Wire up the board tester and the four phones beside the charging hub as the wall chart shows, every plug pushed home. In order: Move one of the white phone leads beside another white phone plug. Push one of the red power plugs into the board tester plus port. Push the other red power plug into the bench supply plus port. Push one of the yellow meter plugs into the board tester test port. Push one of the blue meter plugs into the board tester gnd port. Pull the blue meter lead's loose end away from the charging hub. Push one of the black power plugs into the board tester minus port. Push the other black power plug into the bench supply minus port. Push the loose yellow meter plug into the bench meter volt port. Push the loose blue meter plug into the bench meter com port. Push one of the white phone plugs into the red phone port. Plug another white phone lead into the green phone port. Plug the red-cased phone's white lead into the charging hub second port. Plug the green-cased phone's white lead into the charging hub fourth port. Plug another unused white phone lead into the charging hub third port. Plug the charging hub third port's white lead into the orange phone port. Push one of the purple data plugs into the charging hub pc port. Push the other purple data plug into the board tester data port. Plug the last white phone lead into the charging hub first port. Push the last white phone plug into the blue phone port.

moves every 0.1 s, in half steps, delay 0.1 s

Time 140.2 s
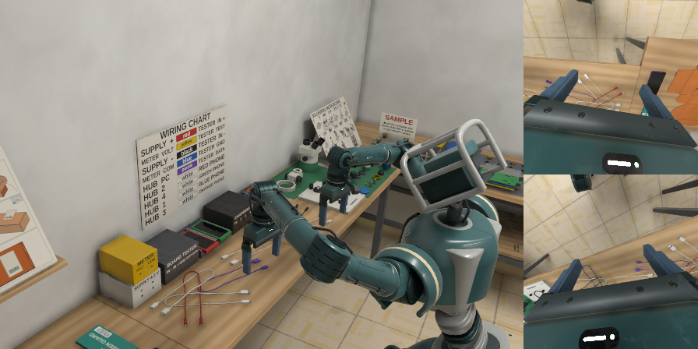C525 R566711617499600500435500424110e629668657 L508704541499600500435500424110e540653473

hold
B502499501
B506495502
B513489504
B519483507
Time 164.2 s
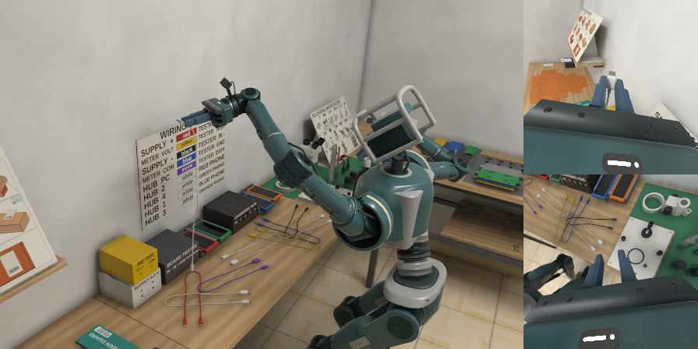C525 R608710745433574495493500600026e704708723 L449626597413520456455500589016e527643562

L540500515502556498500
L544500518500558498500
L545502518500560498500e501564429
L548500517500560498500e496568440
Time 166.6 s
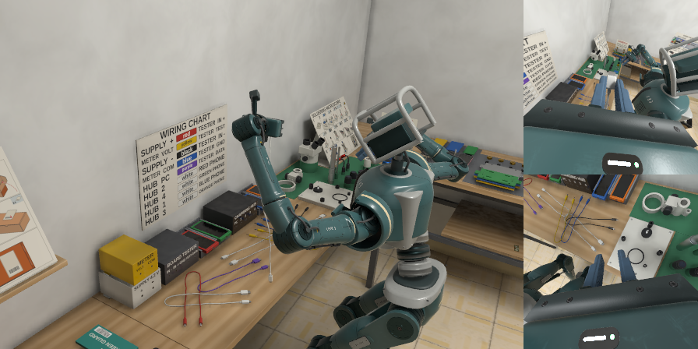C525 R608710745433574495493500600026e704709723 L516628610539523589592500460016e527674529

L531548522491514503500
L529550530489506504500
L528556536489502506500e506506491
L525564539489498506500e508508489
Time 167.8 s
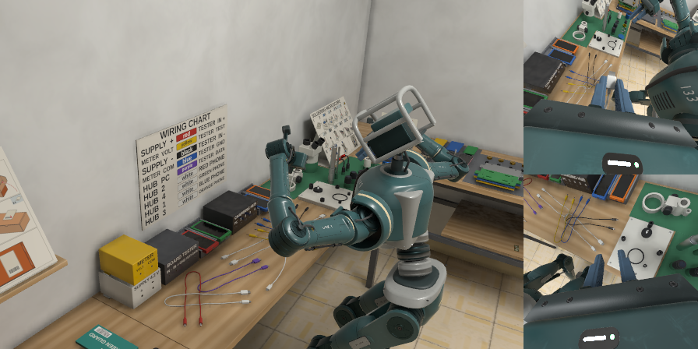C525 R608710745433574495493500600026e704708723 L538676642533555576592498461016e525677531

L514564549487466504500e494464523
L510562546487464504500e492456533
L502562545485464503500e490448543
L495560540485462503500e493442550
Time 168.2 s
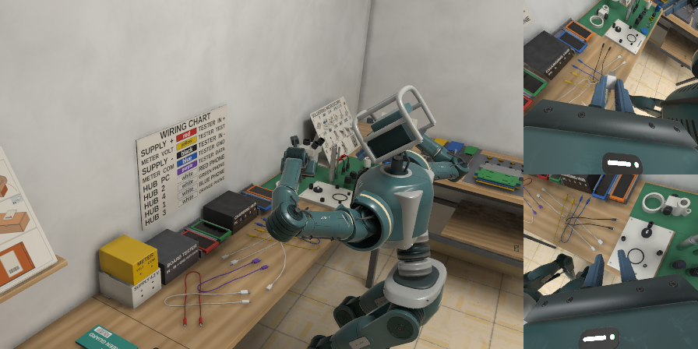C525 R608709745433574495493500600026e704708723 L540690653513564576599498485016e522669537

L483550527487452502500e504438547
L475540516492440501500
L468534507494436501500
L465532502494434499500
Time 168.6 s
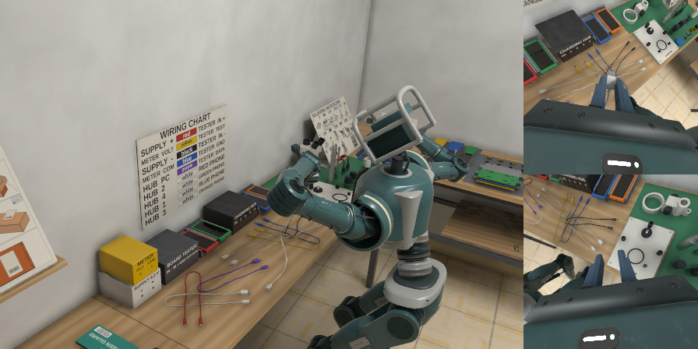C525 R608710745433574495493500600026e704709723 L537701658485570570597498523016e523656547

L464528496496434499500
L463528489496436499500e518448570
L464528485496436499500e518452570
L465528480496436499500e517462574
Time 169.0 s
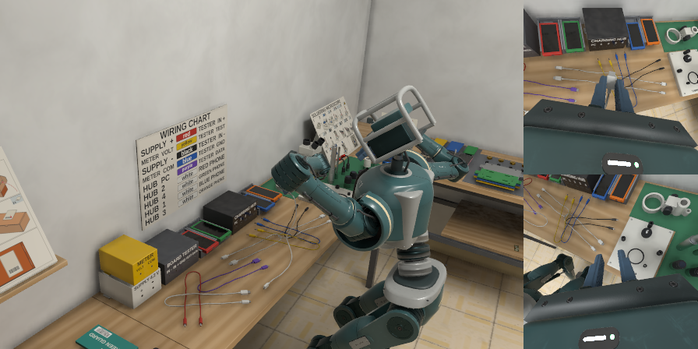C525 R608709745433574495493500600026e704708723 L529708657457573553576499565016e525645561

L466530474498436500500e514470572
L467528470498436500500e514478570
L470528466498436500500e512484567
L472530463498436500500e509492563
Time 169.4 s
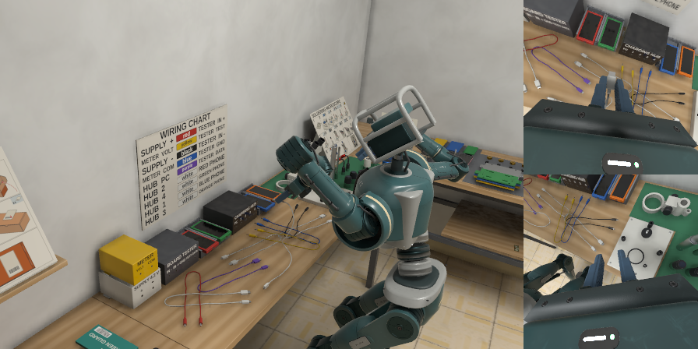C525 R608710745433574495493500600026e704708723 L522714651438574525538500593016e528638576

L475530461500436500500e504498558
L475532457500436500500e501504551
L473538448500438502500
L470548442500440502500
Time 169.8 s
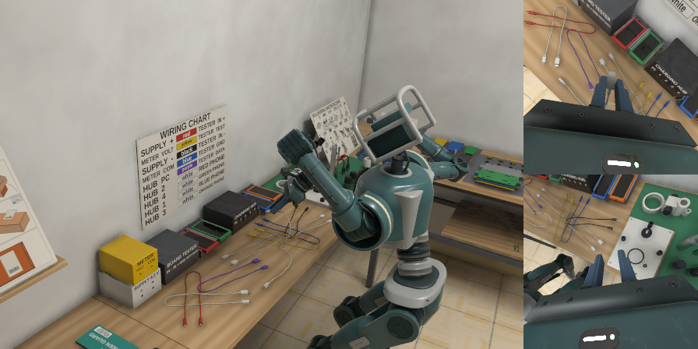C525 R608710745433574495493500600026e704708723 L516721642434574494490500600016e529637588

L471556438500442500500
L472560438500442500500e461544511
L474562440500448500500e442570494
L474564442500454500500e436582480
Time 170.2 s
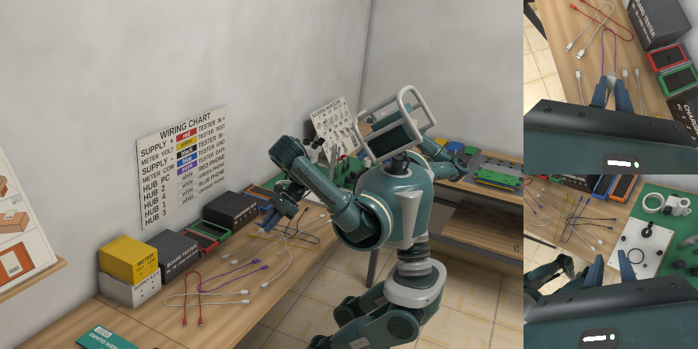C525 R608710745433574495493500600026e704709723 L510734629443574466449500586016e523644593

L472568442500460500500e442584471
L475564449500470500500e455578468
L485540469500484500500e476548477
L496514489e492518490
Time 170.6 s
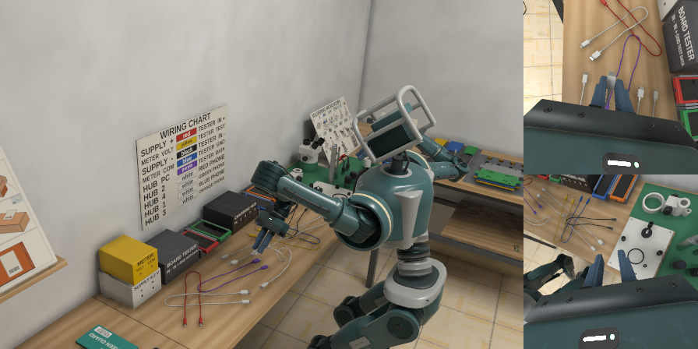C525 R608710745433574495493500600026e704708722 L504748617454575452428501569016e511662587

hold
L500500500500500500500
hold
L497512491500494500500
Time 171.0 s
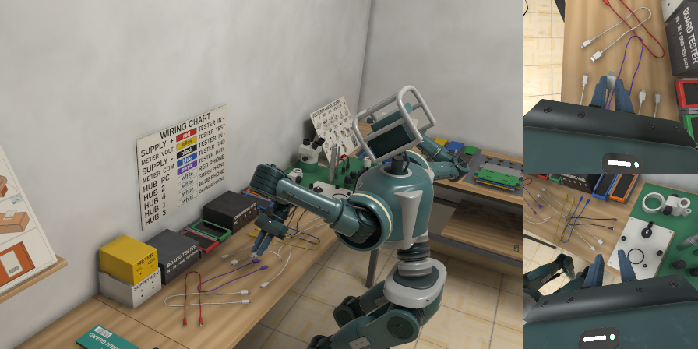C525 R608710745433574495493500600026e704708723 L504748617454574451427500569016e510664586

L488538476500484500500e484538485
L482560462500478500500e475568471
L481566460500482500500e476576463
L484558467500488502500e484562467
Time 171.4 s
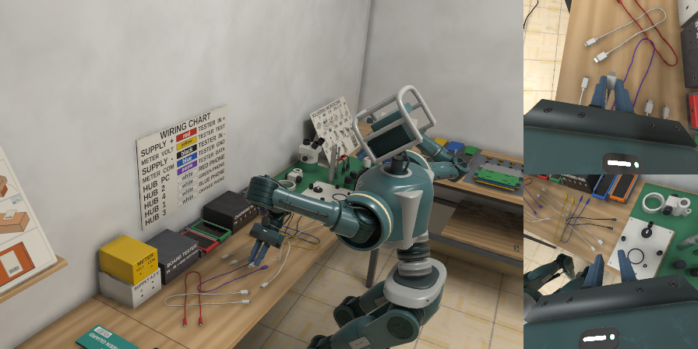C525 R608709745433574495493500600026e704708723 L502757611461574446420501559016e507672582

L486546475500492500500e490552474
L491532484500496500500e495538483
L494526491e497524493
L497520495e497516493
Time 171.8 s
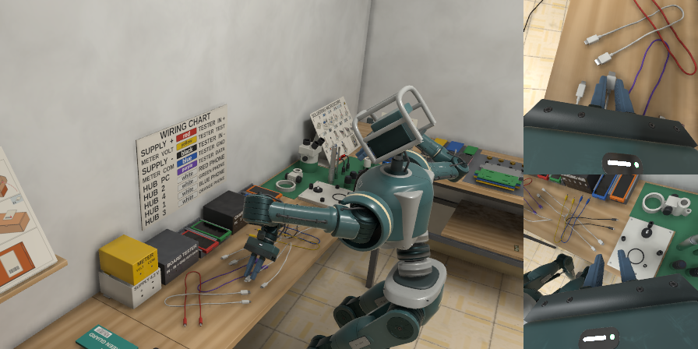C525 R608710745433574495493500600026e704709723 L499767606463574444417500555016e504683577

L498516498e498520498
L500512500500500500510e498516498
L500506500500500500509
hold
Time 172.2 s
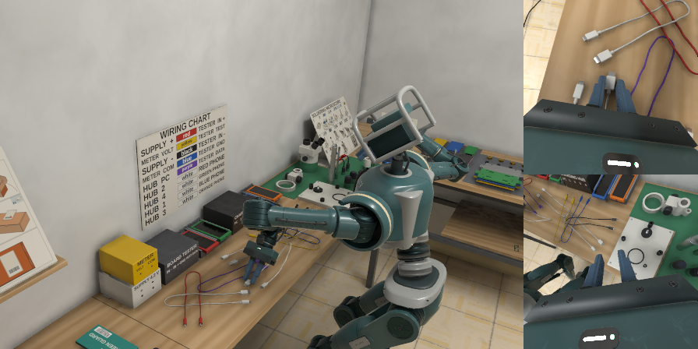C525 R608710745433574495493500600026e704709723 L498770605463574444417500555025e504687576

hold
hold
hold
L500490500
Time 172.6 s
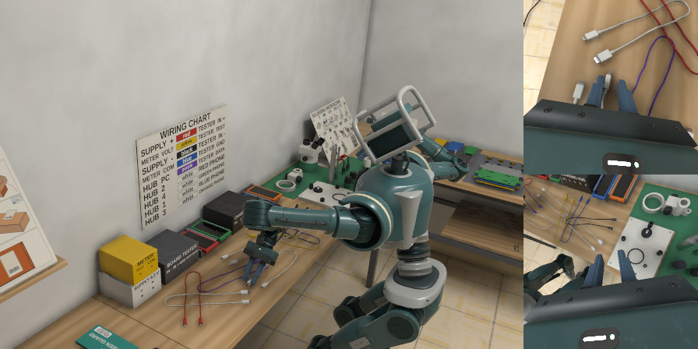C525 R608710745433574495493500600026e704709723 L498770605463574444417500555025e504687576

L502480502
L503474505
L504472509
L514470523
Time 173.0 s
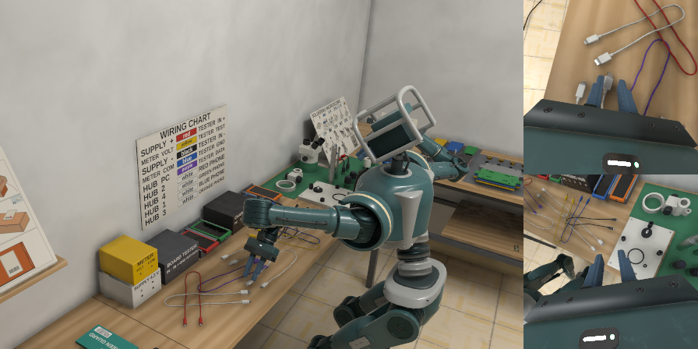C525 R608710745433574495493500600026e704709723 L499765606463574444417500555025e504686575

L524470535
L523476533
L514484523
L508492512
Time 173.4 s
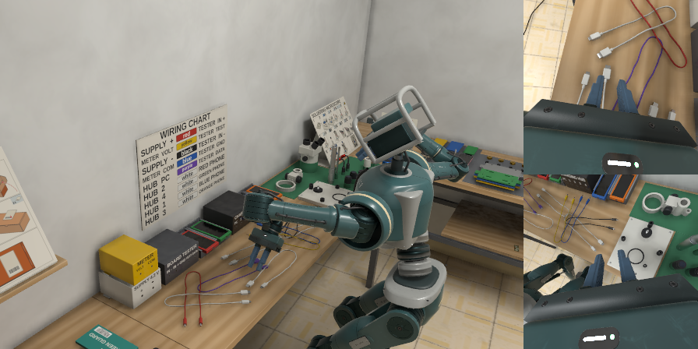C525 R608710745433574495493500600026e704709723 L503760612463574444417500555025e504683580

hold
hold
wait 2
L493498493500496500495
L485496481500490500500
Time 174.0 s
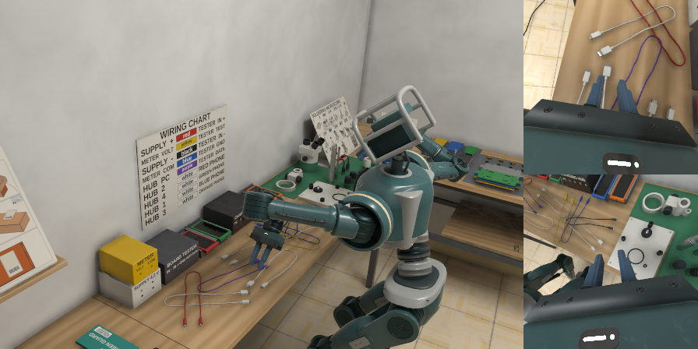C525 R608710745433574495493500600026e704709723 L504759613463574444417500555025e504683581

L470492464500482500500
L457488448500476500500
L443484433500468500500e508492432
L433482421500462502500e512490431
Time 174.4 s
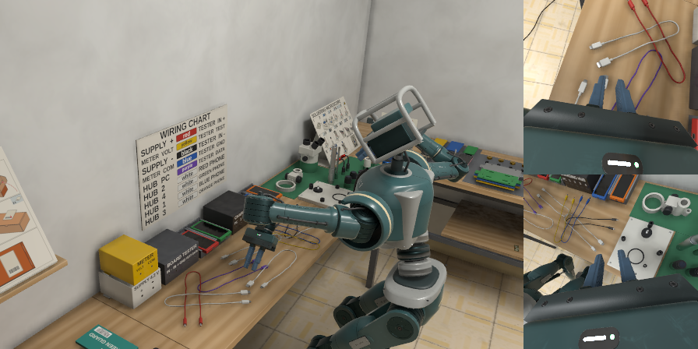C525 R608710745433574495493500600026e704709723 L498758606470574440411501545020e505682573

L430480416500460502500e514496433
L430480416500458500500e514500444
L430484416500456500500e512502457
L431490419498456502500
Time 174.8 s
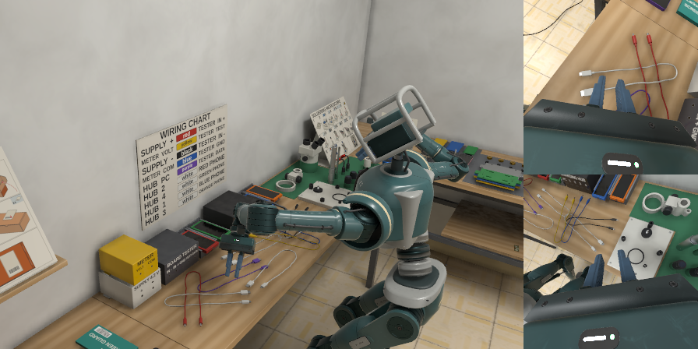C525 R608710745433574495493500600026e704709723 L481753586493575434401500512020e509681557

L436500426498464502500
L443512435500476502500
L449522444500488502500
L457530454
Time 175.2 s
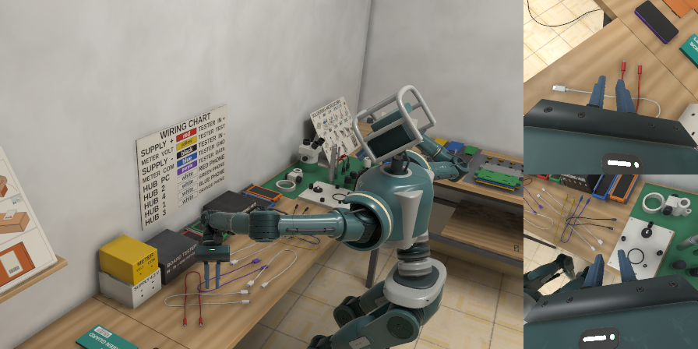C525 R608710745433574495493500600026e704708722 L470753571508575434401500489020e509684555

L471528470
L482520485500502500500
L491510494
hold
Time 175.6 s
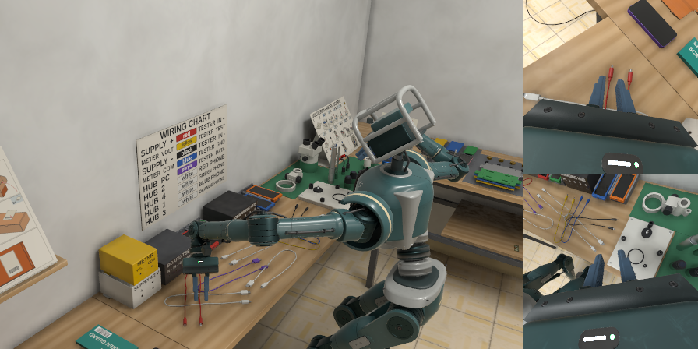C525 R608710745433574495493500600026e704708722 L463759564509574434401500487020e509687555

L500502500
hold
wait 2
L501508492
L503518484500498500500
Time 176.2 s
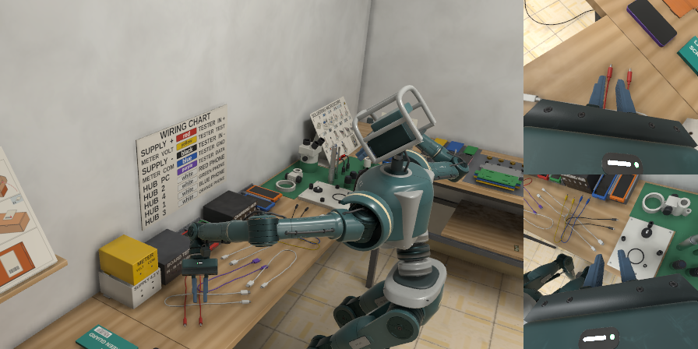C525 R608710745433574495493500600026e704708723 L463760564508574434401500488020e508687555

L505532472e505520483
L504538466500496500500e505524483
L503536472e504522487
L503530482e504520489
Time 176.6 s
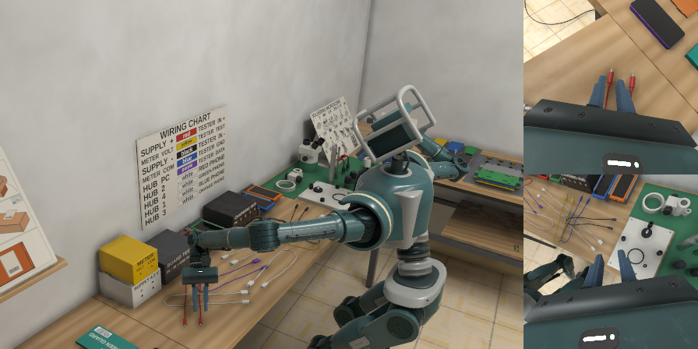C525 R608710745433574495493500600026e704708723 L463766558510574434401500486020e509691552

L502526490e501518494
L501522494e502514498
L500512498e500510500
L500512498500500500480
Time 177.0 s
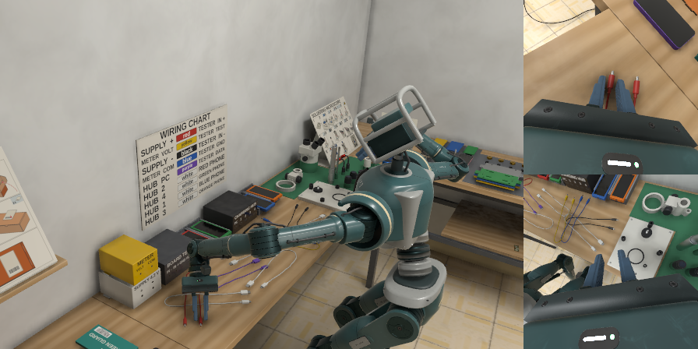C525 R609710745433574495493500600026e704709723 L464770556510574433401500485020e510694551

hold
hold
hold
hold
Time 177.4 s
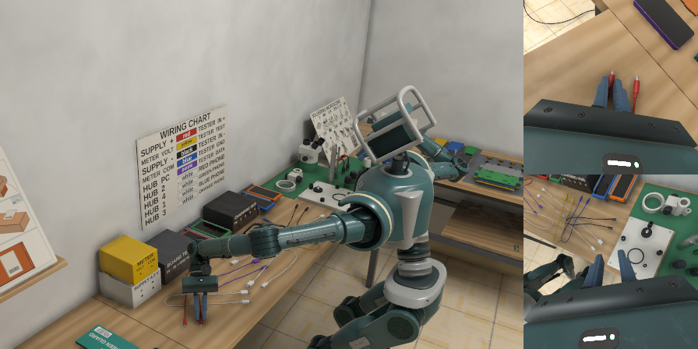C525 R609710745433574495493500600026e704709723 L464770556510574433401499485010e510695551

hold
hold
hold
L501506496
L501498494
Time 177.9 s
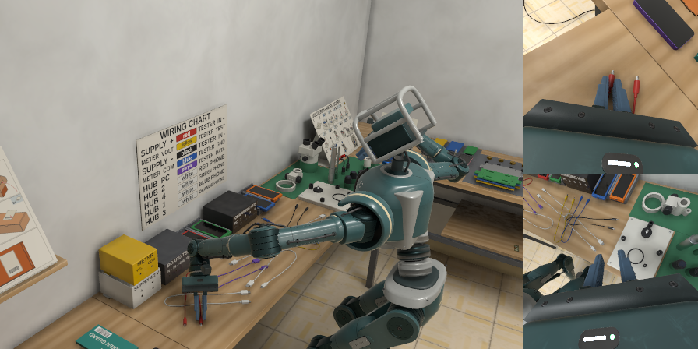C525 R609710745433574495493500600026e704709723 L464770556510574433401499485009e510695551

L500484488502504498500
L501470484502508500500
L502460476500514500500
L503454470498516500500
